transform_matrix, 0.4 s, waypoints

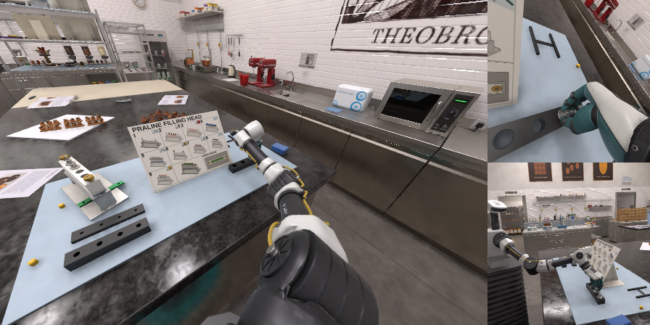R 415 -763 67, 0 0 -100, 41 -91 0, 7, tips 15 34 124, 24 55 125, 6 57 126, -9 40 62, -21 40 56. Base. Head -58 34. Camera 56 -83 563, 41 -70 -58, -85 -53 3
matrix: 0.912 0.410 0.001 0.415 0.410 -0.912 0.000 -0.763 0.001 0.000 -1.000 0.067; gripper: 0.007; thumb: 0.015 0.034 0.124; index: 0.024 0.055 0.125; middle: 0.006 0.057 0.126; ring: -0.009 0.040 0.062; little: -0.021 0.040 0.056
base: 0.000 0.000 0.000
head: -1.016 0.599

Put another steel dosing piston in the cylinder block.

matrix: 0.909 0.416 0.010 0.434 0.416 -0.909 0.000 -0.737 0.010 0.004 -1.000 0.136; gripper: 0.000; thumb: 0.016 0.048 0.120; index: 0.023 0.049 0.124; middle: 0.006 0.049 0.122; ring: -0.010 0.040 0.058; little: -0.021 0.040 0.053
base: 0.000 0.000 -0.001
head: -1.007 0.598
